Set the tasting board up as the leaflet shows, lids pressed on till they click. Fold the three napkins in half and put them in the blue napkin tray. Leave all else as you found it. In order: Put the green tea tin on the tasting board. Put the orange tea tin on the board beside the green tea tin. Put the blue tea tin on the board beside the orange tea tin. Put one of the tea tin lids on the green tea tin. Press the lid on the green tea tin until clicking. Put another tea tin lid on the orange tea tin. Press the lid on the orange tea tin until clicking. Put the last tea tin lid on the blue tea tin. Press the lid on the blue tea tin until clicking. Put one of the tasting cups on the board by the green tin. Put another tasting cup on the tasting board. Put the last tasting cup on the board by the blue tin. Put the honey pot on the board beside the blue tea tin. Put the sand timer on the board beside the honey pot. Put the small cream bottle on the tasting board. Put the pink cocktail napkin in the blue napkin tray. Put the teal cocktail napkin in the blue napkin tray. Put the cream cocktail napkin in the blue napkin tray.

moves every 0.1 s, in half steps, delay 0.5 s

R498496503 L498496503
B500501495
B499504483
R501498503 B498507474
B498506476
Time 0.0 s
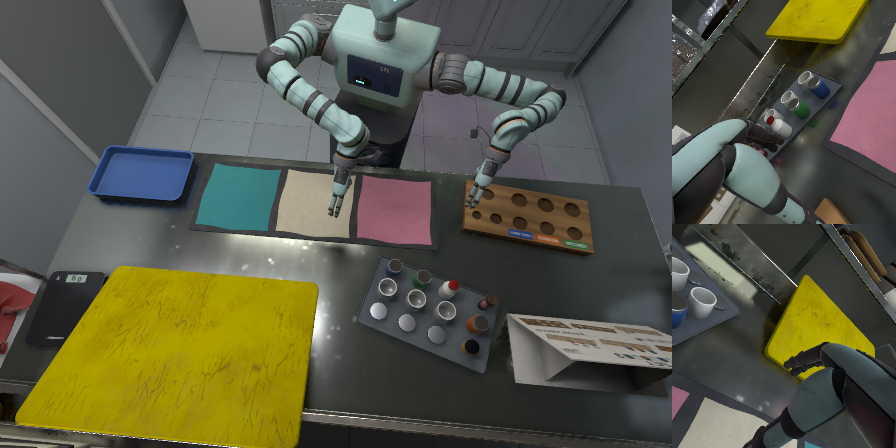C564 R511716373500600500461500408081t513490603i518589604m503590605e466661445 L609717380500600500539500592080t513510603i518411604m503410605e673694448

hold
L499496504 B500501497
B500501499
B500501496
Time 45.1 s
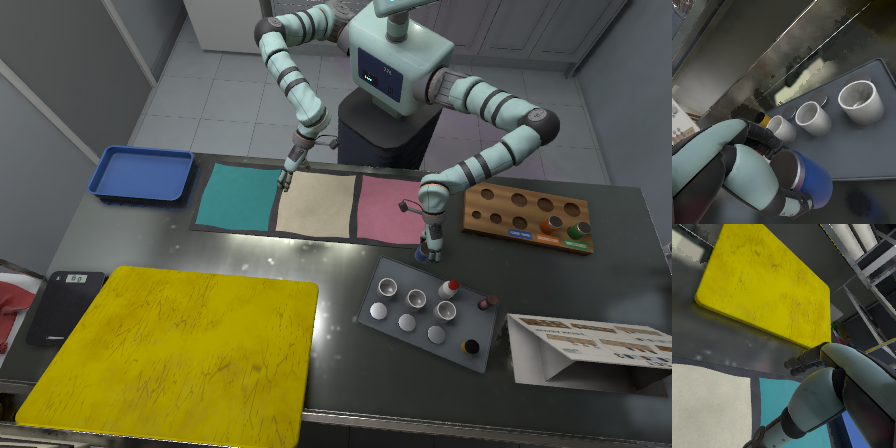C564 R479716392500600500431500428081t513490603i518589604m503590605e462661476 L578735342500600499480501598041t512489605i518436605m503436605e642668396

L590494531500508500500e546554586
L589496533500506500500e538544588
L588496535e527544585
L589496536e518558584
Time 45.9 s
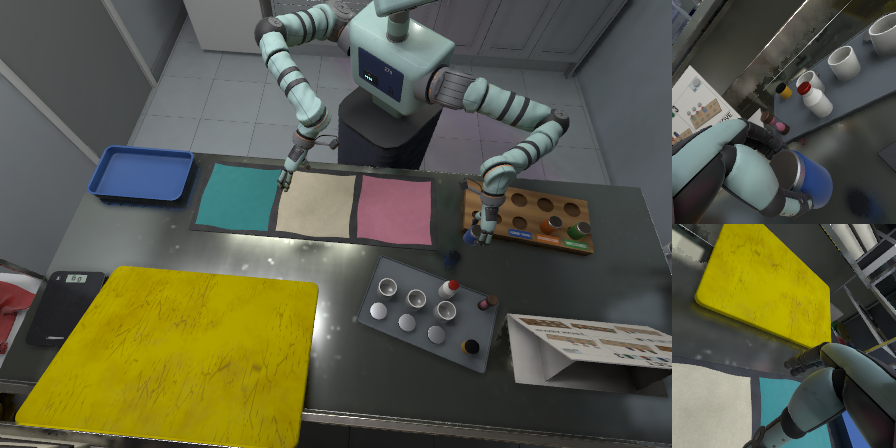C564 R479716392500600500431500428081t513490603i518589604m503590605e462661476 L618734355499600500497500600041t512489605i518436605m503436605e672700433

L588496535e487546549
L585498535e487534544
L577504532e489524541
L568516528
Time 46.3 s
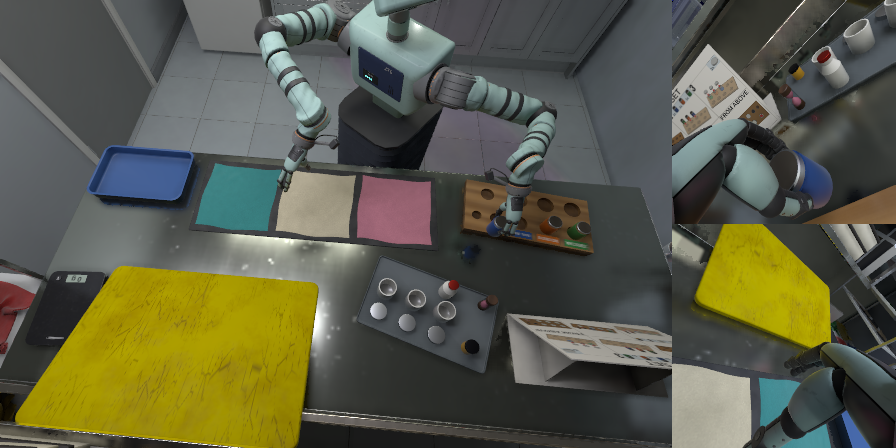C564 R479716392500600500431500428081t513490603i518589604m503590605e462661476 L638734363499600500497500600041t512489605i518436605m503436605e673709451

L541530518
L514540507
L502536504
L499526502
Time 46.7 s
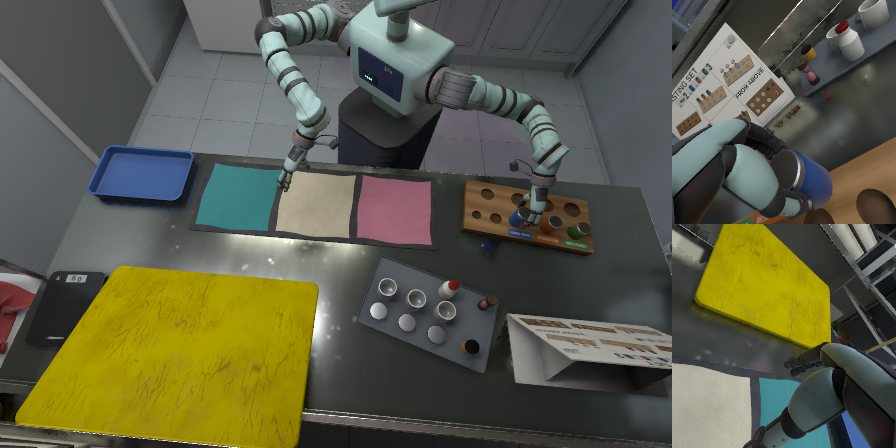C564 R479716392500600500431500428081t513490603i518589604m503590605e462661476 L657734370499600500497500600041t512489605i518436605m503436605e670717462

L499512502
hold
L499496504
hold
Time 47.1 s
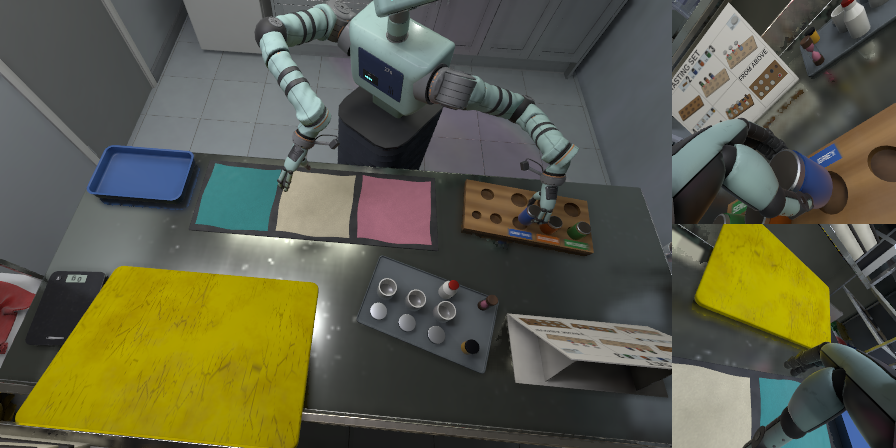C564 R479716392500600500431500428081t513490603i518589604m503590605e462661476 L664742373500600500497500600041t512489605i518436605m503436605e667723465

hold
L499500504
L498506506
L498506506500498500500
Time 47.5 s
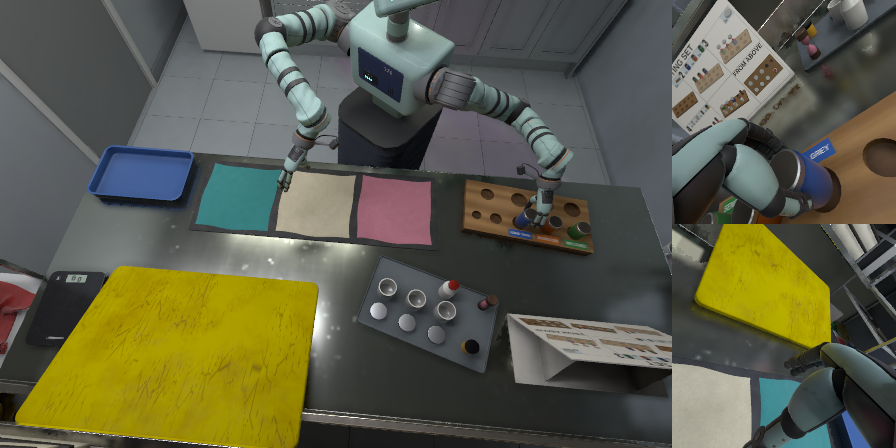C564 R479716392500600500431500428081t513490603i518589604m503590605e462661476 L664745373500600500497500600041t512489605i518436605m503436605e667724465

L499506504
L501506503
L501506503e492514497
L501506503
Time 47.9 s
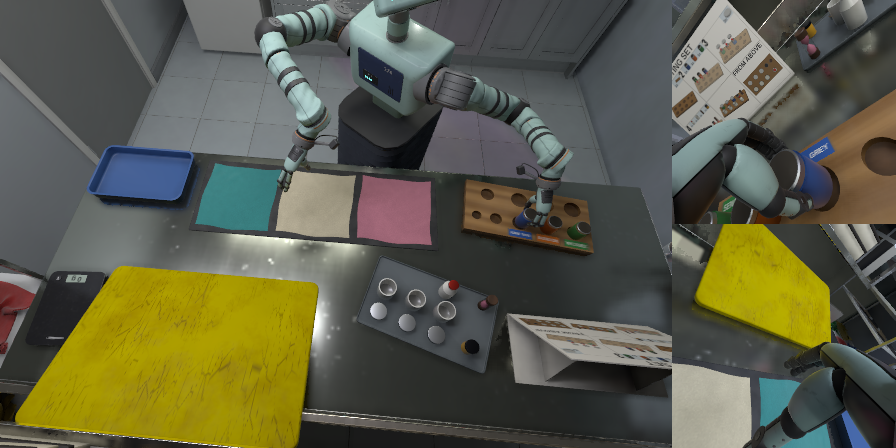C564 R479716392500600500431500428081t513490603i518589604m503590605e462661476 L664746373500600500496500600041t512489605i518436605m503436605e666725466

L501506503
L501506503
L499506502
L499506502
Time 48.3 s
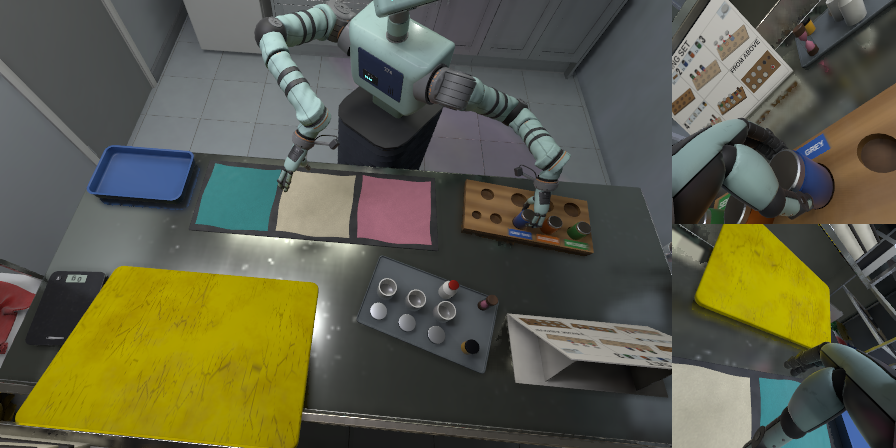C564 R479716392500600500431500428081t513490603i518589604m503590605e462661476 L664748373500600500496500600041t512489605i518436605m503436605e665727466

L501506503
L501504503
L501496503
hold
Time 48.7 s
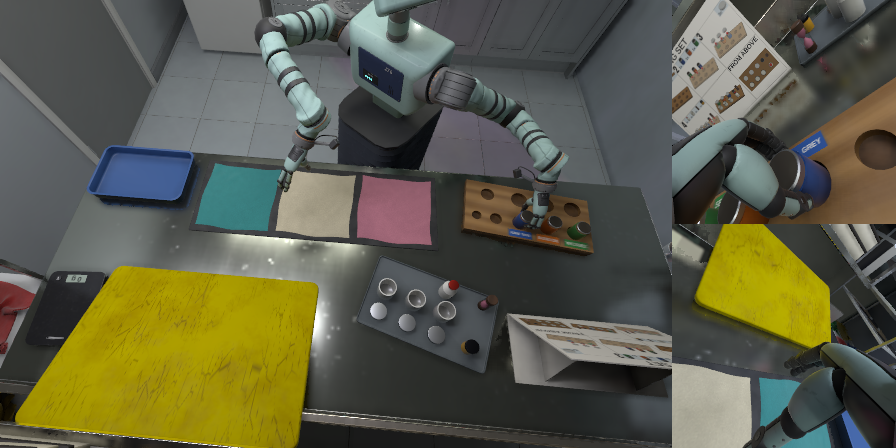C564 R479716392500600500431500428081t513490603i518589604m503590605e462661476 L664750373500600500496500600041t512489605i518436605m503436605e664729466

hold
hold
hold
hold
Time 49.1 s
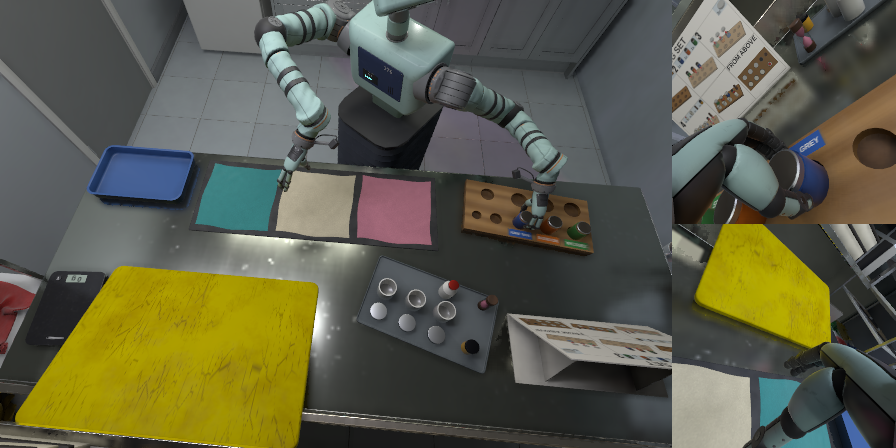C564 R478716392500600500431500428081t513490603i518589604m503590605e462661476 L664751373500600500496500600041t512489605i518436605m503436605e664729466

Lt501480497i499513498m501507499
Lt501491499i500506499m500503499
Lt500501500i500499500m499500500
Lm500499500
Lt500501500i500498500m500498500
Lt500501500i500498500m500497500
Lt500503500i500496500m500496500
Lt500509500i500490500m500490500
Lt500509500i500488500m501489500
hold
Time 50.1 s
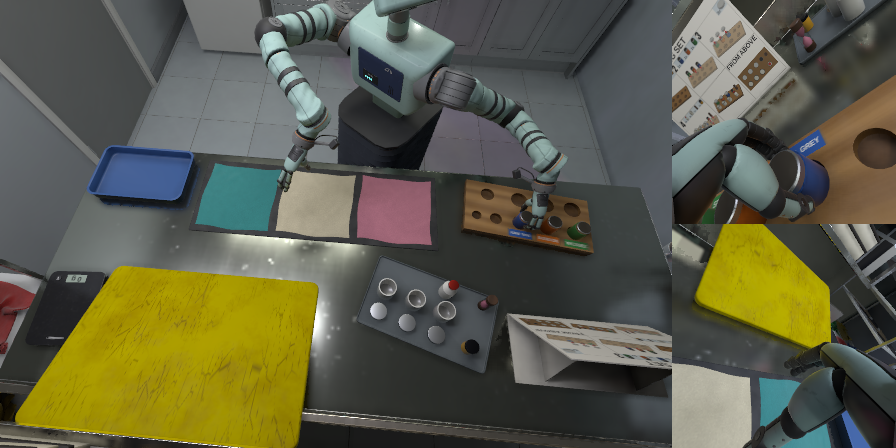C564 R479716392500600500431500428081t513490603i518589604m503590605e462661476 L664751373500600500496500600045t512492605i518433605m503434605e664729466

hold
Li500499500m500498500
hold
hold
hold
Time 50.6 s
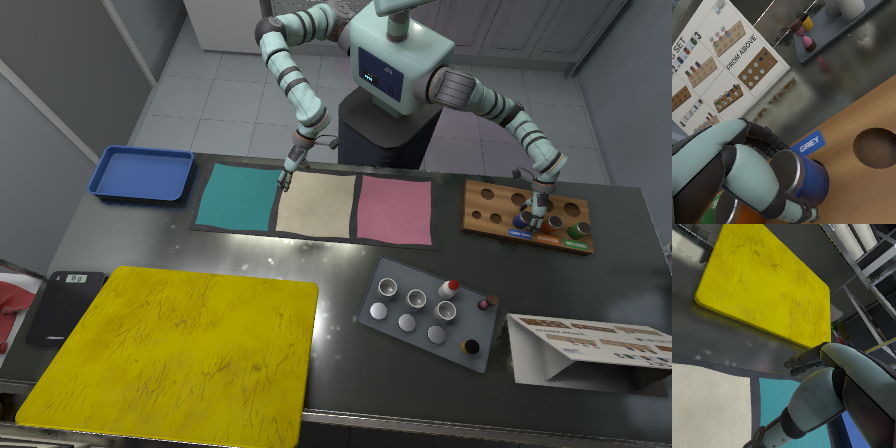C564 R479716392500600500431500428081t513490603i518589604m503590605e462661476 L664751373500600500496500600064t512500605i518422605m503423605e664729466

Le487524491
Le477540484
L499492502e481532485
L499480502e498506489
L499464504e513482494
L499446504e523466494
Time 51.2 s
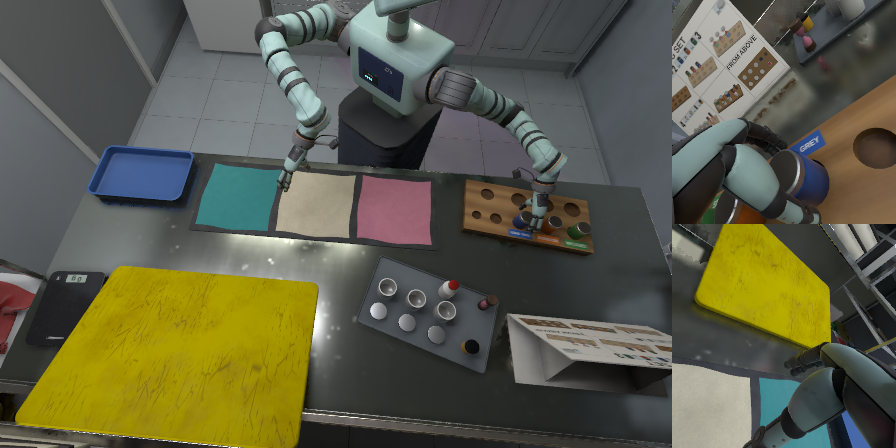C564 R479716392500600500431500428081t513490603i518589604m503590605e462661476 L664751373500600500496500600069t512502605i518420605m504420605e663731465

L494436498498500499500
L486434486
L471444471500498500500
L455464453500494500500
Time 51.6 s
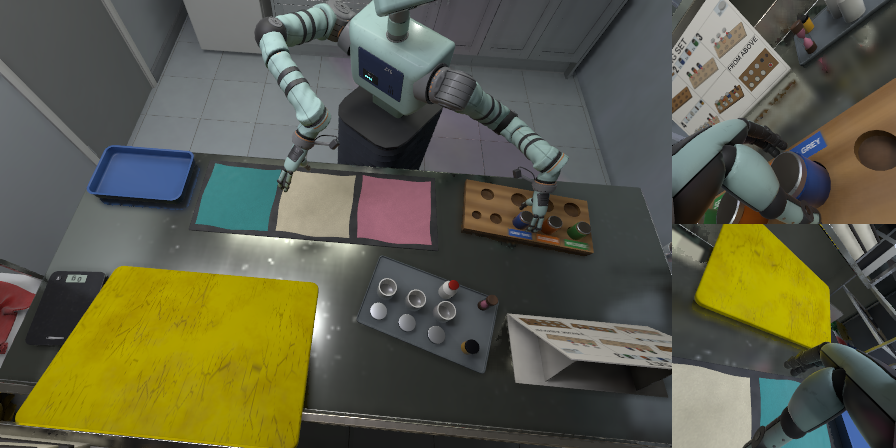C564 R479716392500600500431500428081t513490603i518589604m503590605e462661476 L664748373500600500496500600069t512502605i518420605m503420605e662733463

L444480441500492500500e509480429
L437486436499492502500
L436488433497494501500
L436488433497494501500
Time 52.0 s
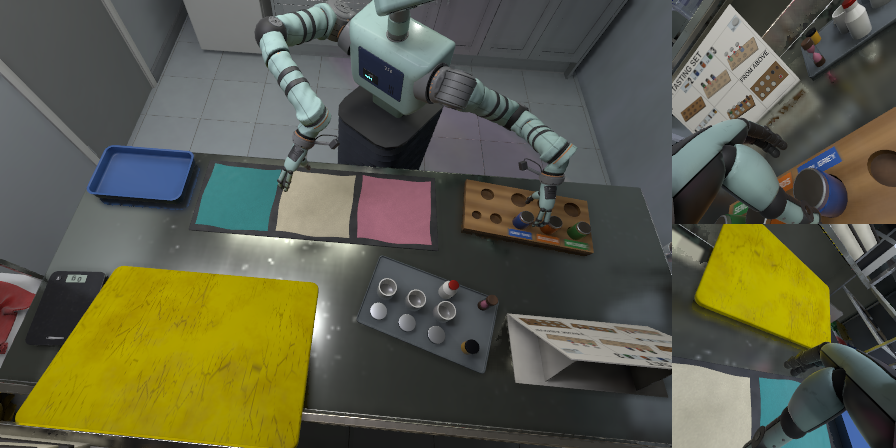C564 R479716392500600500431500428081t513490603i518589604m503590605e462661476 L662735371501600500495500600069t512502605i518420605m503420605e668722458

L437488436500492500500
L437488436500492500500e482474416
L436488433497494501500e475478418
L435488432497494501500e466484417
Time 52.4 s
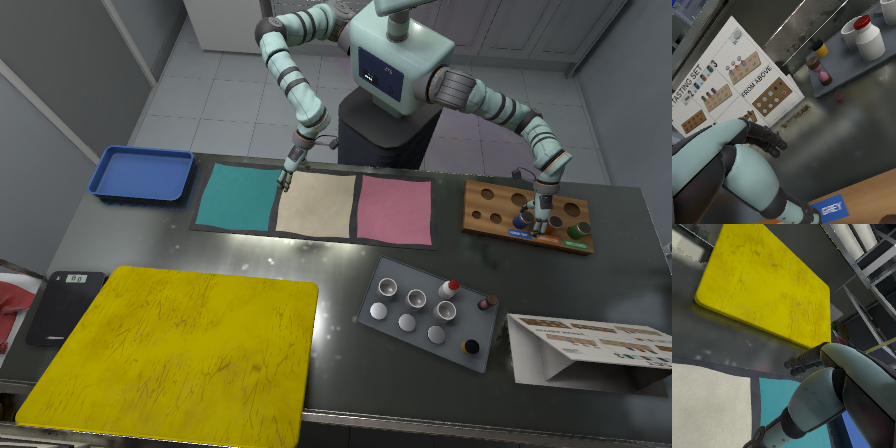C564 R479716392500600500431500428081t513490603i518589604m503590605e462661476 L649732357500600500490500599069t512502605i518420605m503420605e670717442

L436488433497492501500e462476420
L435490435499492502500e460464423
L434492437499494502500
L434494437497492501500
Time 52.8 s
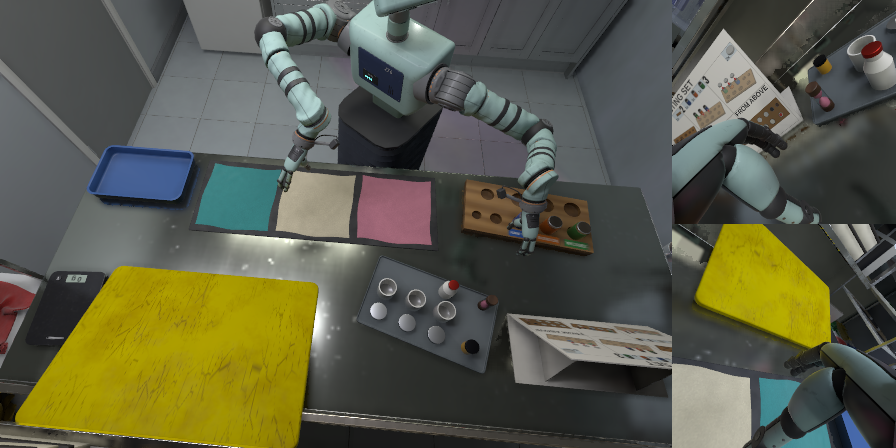C564 R479716392500600500431500428081t513490603i518589604m503590605e462661476 L635730342501600501484500599069t512502605i518420605m503420605e666710423

L432496436497492501500
Re501502496 L435498435499492502500e435456432
Re501502496 L438498434499490502500e426486434
L438496434497490501500e417522437
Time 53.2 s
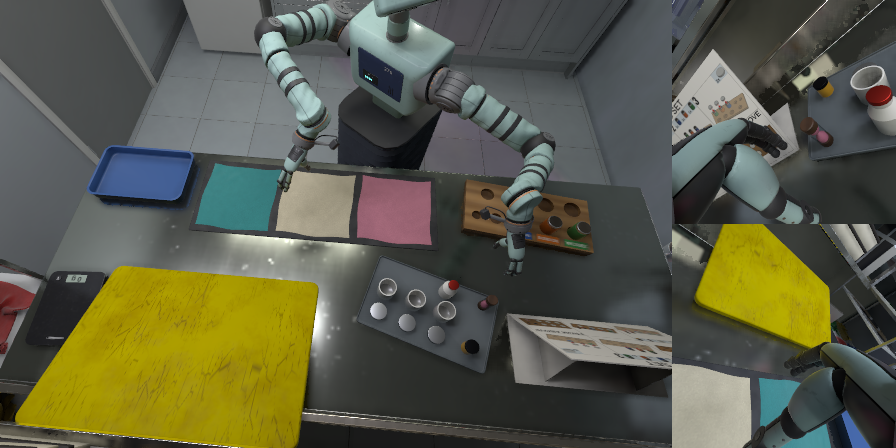C564 R479716392500600500431500428081t513490603i518589604m503590605e462661476 L621729327500600501479500598069t512502605i518420605m503420605e658702406

L432498436497492501500
L428498435499492502500
L429500438499492502500
L427500439497492501500
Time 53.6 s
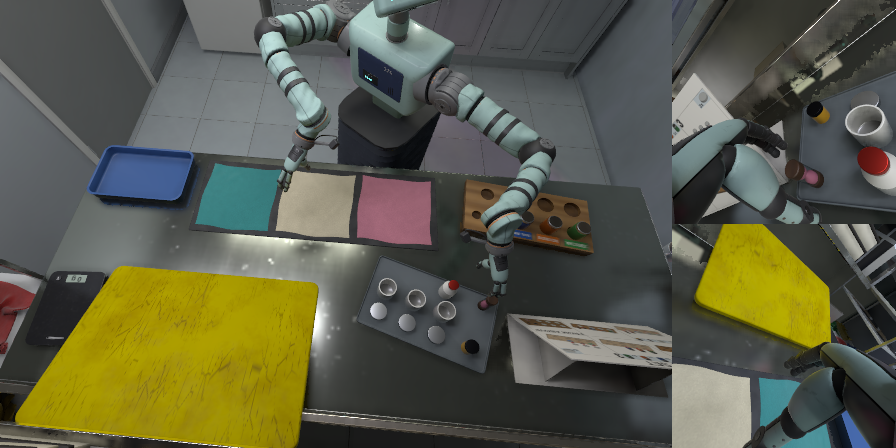C564 R479716392500600500431500428081t513490603i518589604m503590605e462661476 L607729312501600501472500596069t512502605i518420605m503420605e644693392

L431508444498494499500
L446528459498496499500
L463544476498498499500
L482552491
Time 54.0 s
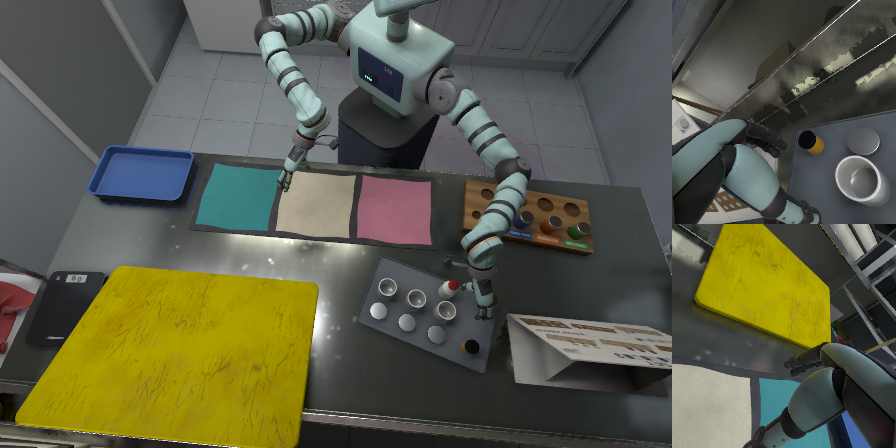C564 R479716392500600500431500428081t513490603i518589604m503590605e462660476 L593729296500600501464499593069t512502605i518420605m503420605e622700379

L493550500497500501500
L497538505
L498522506
L498508506
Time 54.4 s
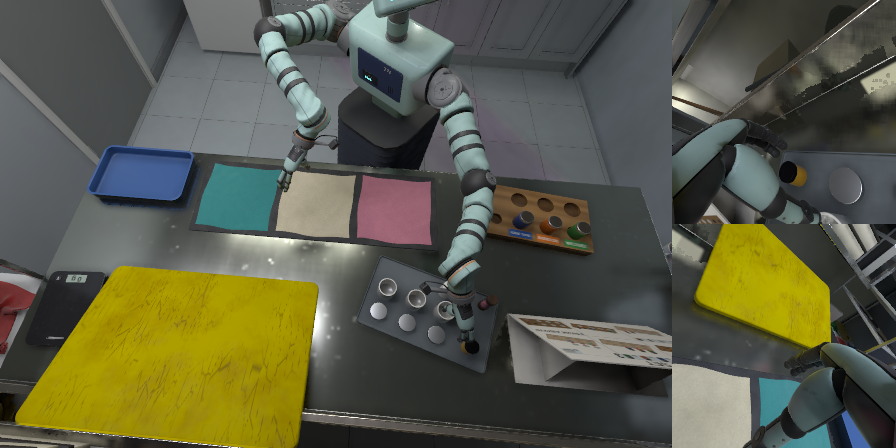C564 R478717392500600500431500428081t513490603i518589604m503590605e462660476 L581734285500600501459500591069t512502605i518420605m503420605e601700374

hold
hold
hold
hold
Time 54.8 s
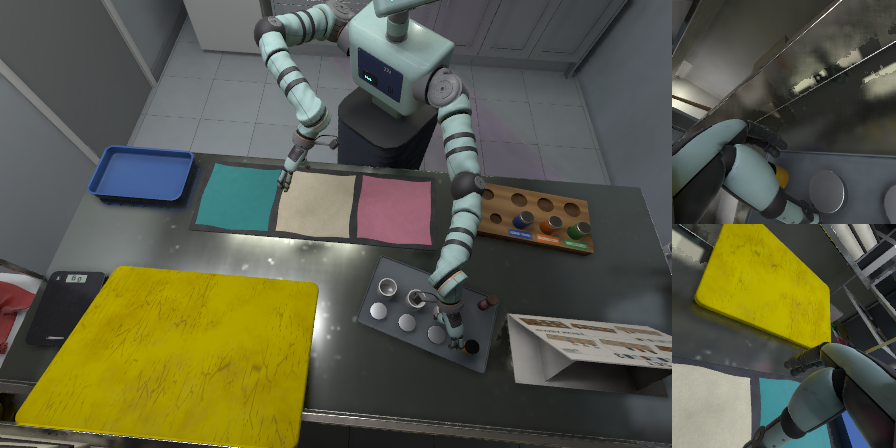C564 R479716392500600500431500428081t513490603i518589604m503590605e462660476 L580744283500600500459500591069t512502605i518420605m503420605e599704375

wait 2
L500496507
hold
L501494506
hold
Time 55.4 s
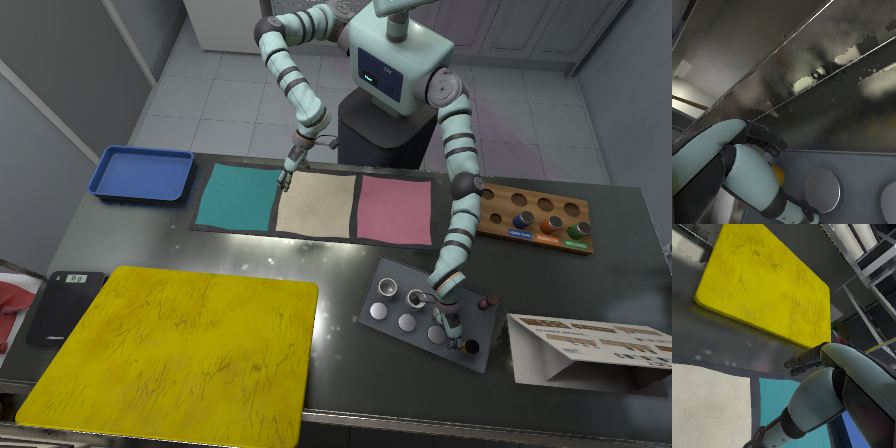C564 R479716392500600500431500428081t513490603i518589604m503590605e462660476 L580745284500600500459500591069t512502605i518420605m503420605e599704375

hold
L501500506
L503504507
L503506507
L501506506
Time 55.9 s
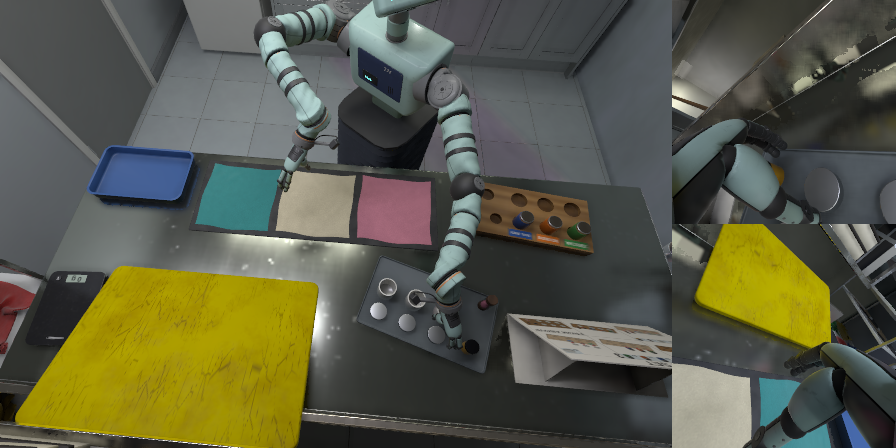C564 R479716392500600500431500428081t513490603i518589604m503590605e462660476 L580744284500600500459500591069t512502605i518420605m503420605e600704375

L501506506
L501506506
L501508506
L501508506
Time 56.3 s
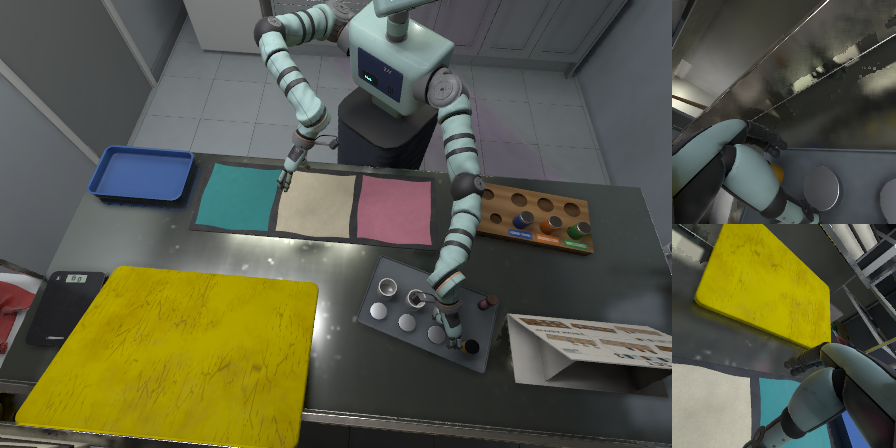C564 R479716392500600500431500428081t513490603i518589604m503590605e462660476 L580746284500600500459500591069t512502605i518420605m503420605e600705375

L501506506
L501506506
L499506504
L499506504
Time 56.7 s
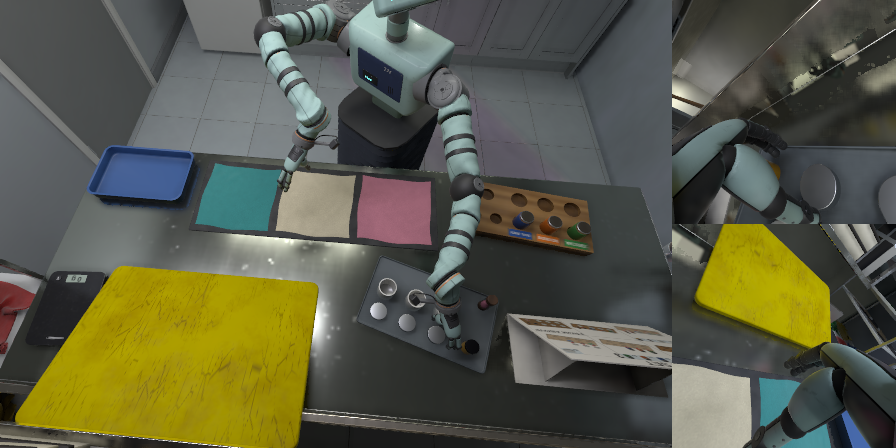C564 R479716392500600500431500428081t513490603i518589604m503590605e462660476 L580748284500600500459500591069t512502605i518420605m503420605e600706375

L501506506500500500500
L501506506
L501506506
L499506504
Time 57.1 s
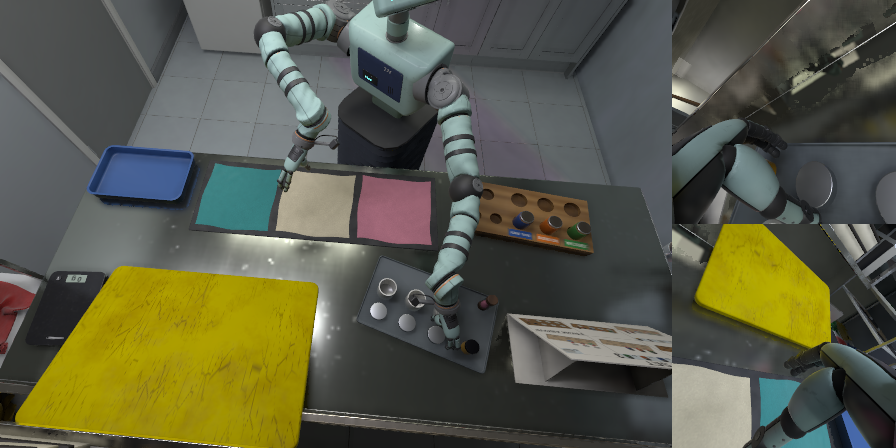C564 R479716392500600500431500428081t513490603i518589604m503590605e462660476 L580751284500600500459500591069t512502605i518420605m503420605e599707376

L499506504
L500506507
L500508507
L501506506
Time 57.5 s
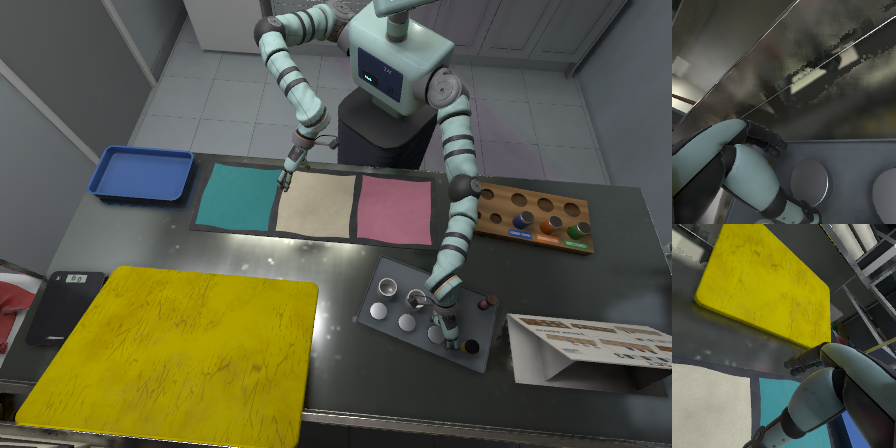C564 R479716392500600500431500428081t513490603i518589604m503590605e462660476 L580753284500600500459500591069t512502605i518420605m503420605e599707376

L501506506
L499506504
L499506504
L501504506
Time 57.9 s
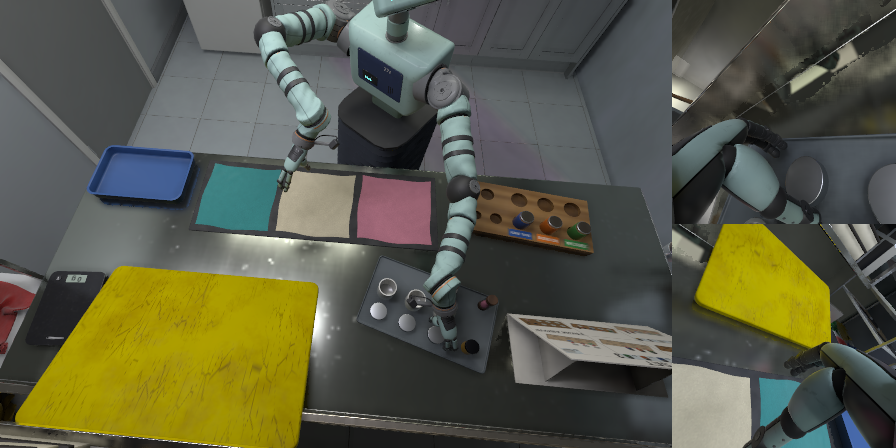C564 R479716392500600500431500428081t513490603i518589604m503590605e462660476 L580756284500600500459500591069t512502605i518420605m503420605e598708376

L501504506
L501502506
L501500506
L500500507
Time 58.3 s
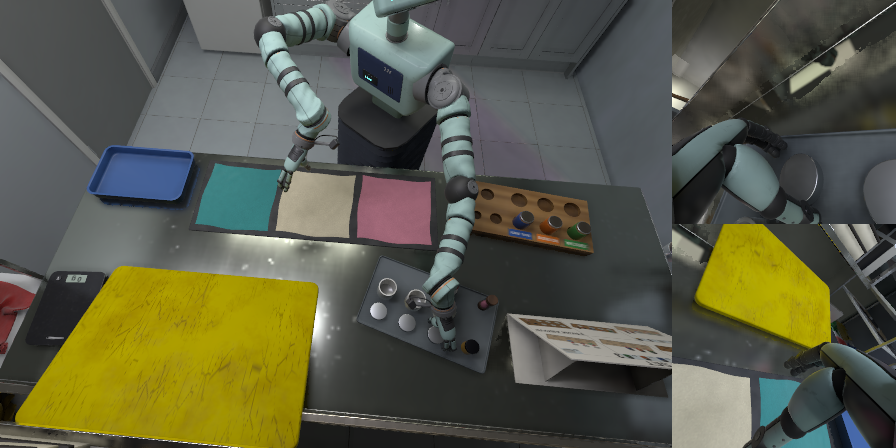C564 R479716392500600500431500428081t513490603i518589604m503590605e462660476 L580758284500600500459500591069t512502605i518420605m503420605e597709376

L498500506
L501500506
L501498506
L501498506
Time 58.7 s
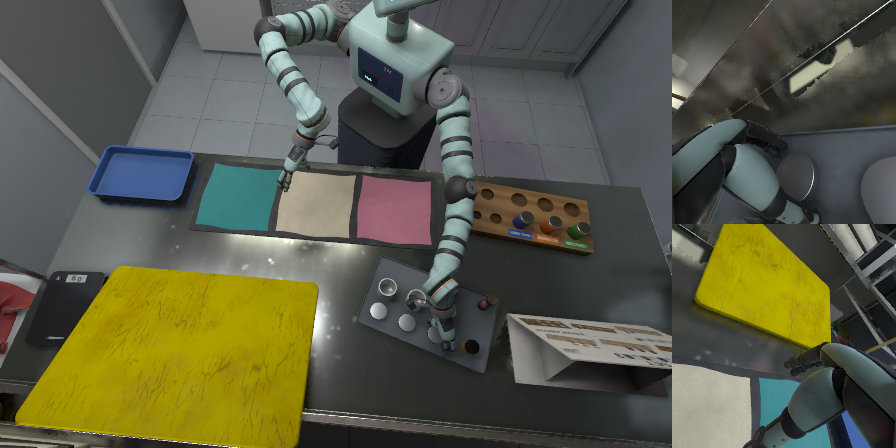C564 R479716392500600500431500428081t513490603i518589604m503590605e462660476 L580760284500600500459500591069t512502605i518420605m503420605e597710376

hold
hold
L501498506t501496500i500505500m500505500
hold
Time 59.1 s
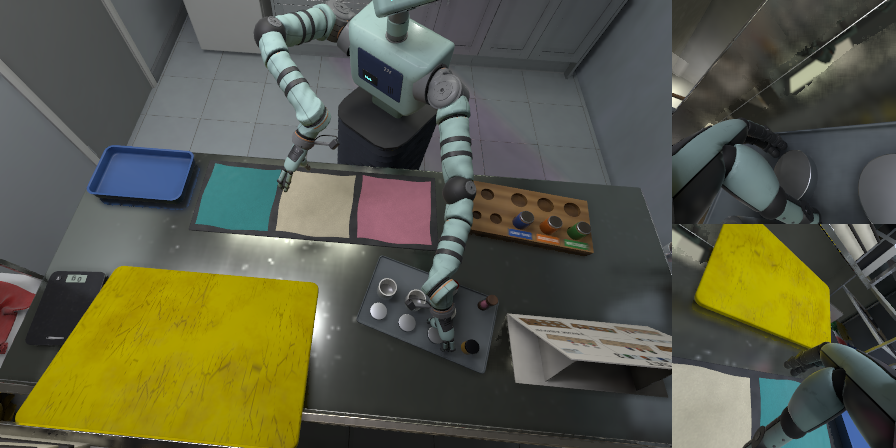C564 R479716392500600500431500428081t513490603i518589604m503590605e462660476 L580761284500600500459500591068t512502605i518420605m503420605e596710376

Lt500496500i500505500m500505500
Lt500496500i500505500m500505500
Lt500495500i500505500m500505500
Li500505500m500505500
Lt500495500i500505500m500505500
Lt500495500i500505500m500505500
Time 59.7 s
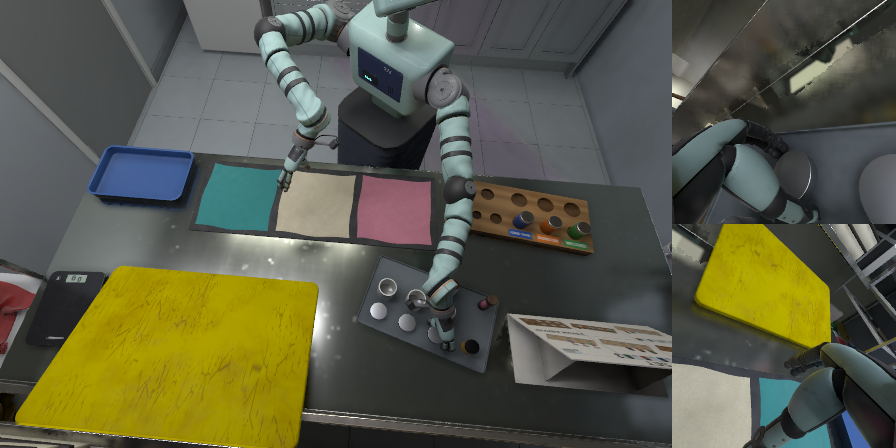C564 R479716392500600500431500428081t513490603i518589604m503590605e462660476 L580761284500600500459501591061t513498605i518425605m504423605e596710376

Lt500495500i500505500m500505500
Lt500495500i500505500m500505500
Lt500499500i500505500m500505500
Li500501500m500499500
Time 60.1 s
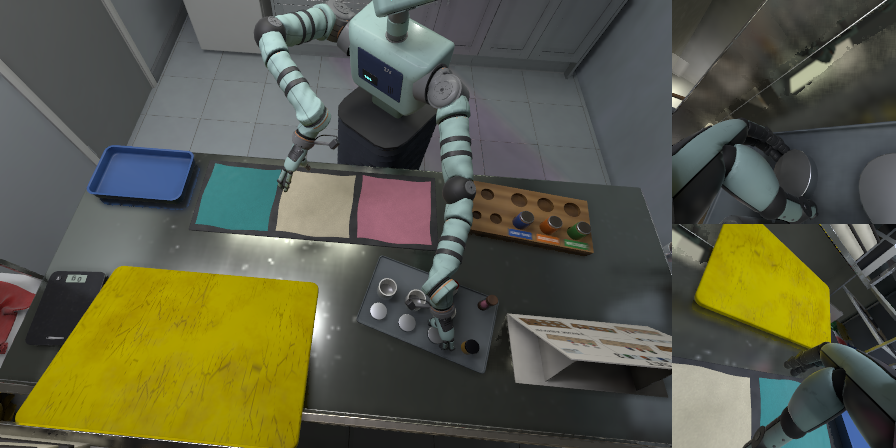C564 R479716392500600500431500428081t513490603i518589604m503590605e462660476 L580761284500600500459500591053t513495604i518430605m504429605e596710376

Lt500491500i500504500m500501500
Lt501483498i500509499m500504499
Lt501478497i500513498m500507499
hold
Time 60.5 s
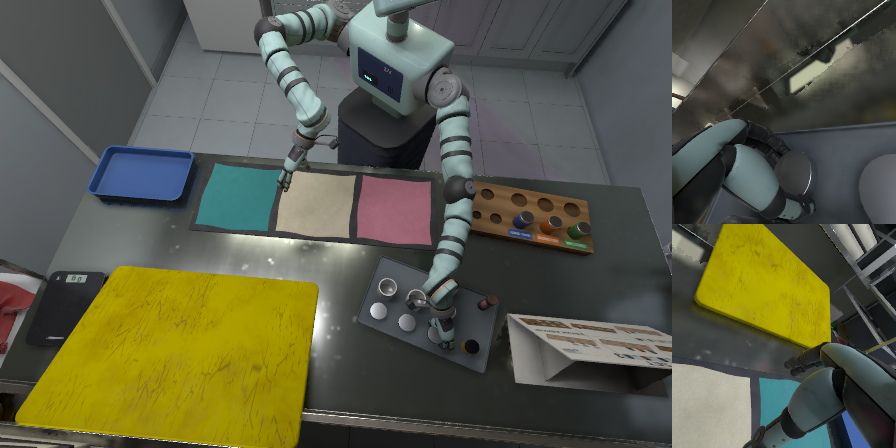C564 R479716392500600500431500428081t513490603i518589604m503590605e463660476 L580761284500600500459500591046t513492604i518433605m504434605e596710376

Lt502479496i499516497m500509498
hold
hold
hold
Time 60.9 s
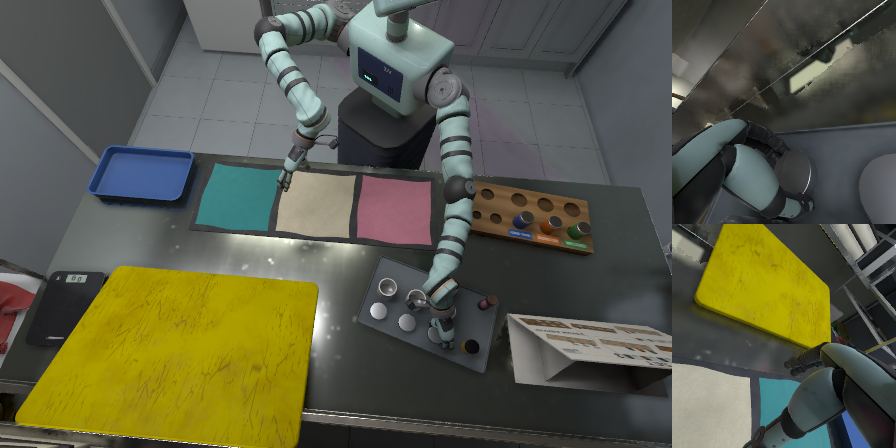C564 R479716392500600500431500428081t513490603i518589604m503590605e462660476 L581761284500600500459500591044t513490604i518433605m503433605e596710376

L498486506
L499470504
L501452506
L500436507
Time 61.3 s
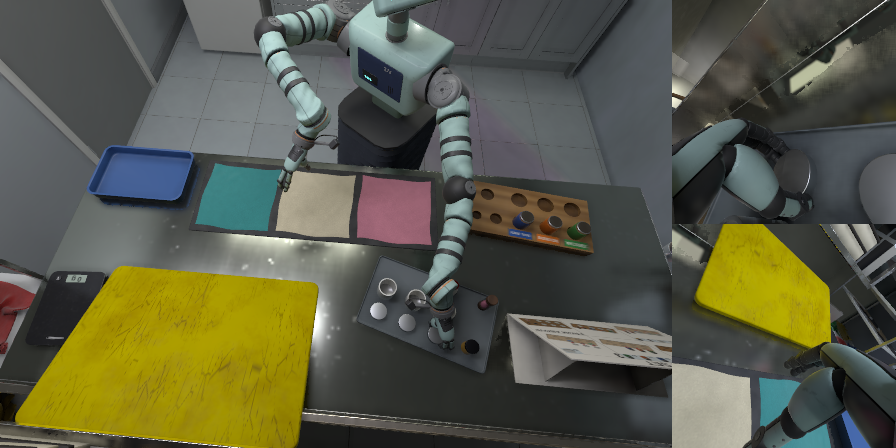C564 R479716392500600500431500428081t513490603i518589604m503590605e463660476 L580761284500600500459500591043t513490604i518434605m503434605e596710376

L501422506
L501414506
L508416510
L513426516
L528446526e545484504
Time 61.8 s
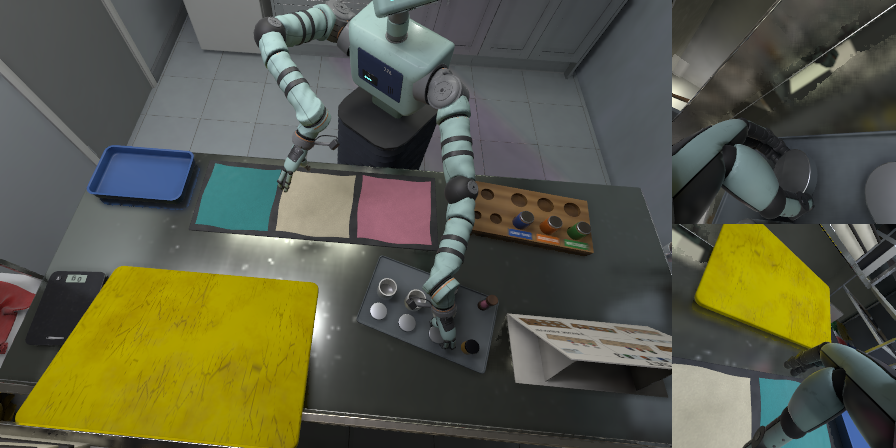C564 R479716392500600500431500428081t513490603i518589604m503590605e462660476 L580754284500600500459500591043t513490604i518434605m503434605e599707376

L545464540
L559480552
L568488557
L569494558t500479496
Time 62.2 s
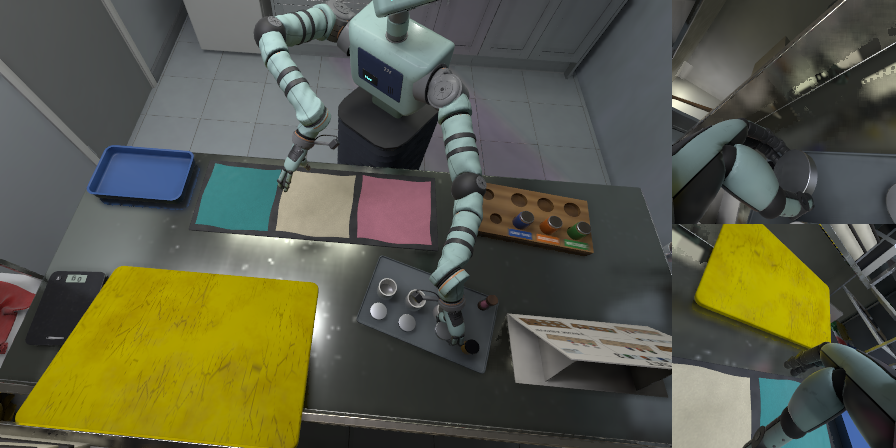C564 R478716392500600500431500428081t513490603i518589604m503590605e462660476 L581737285500600500459500591043t513490604i518434605m503434605e603702375

L569494558
L569494558
L568496560
L568496560e569456551
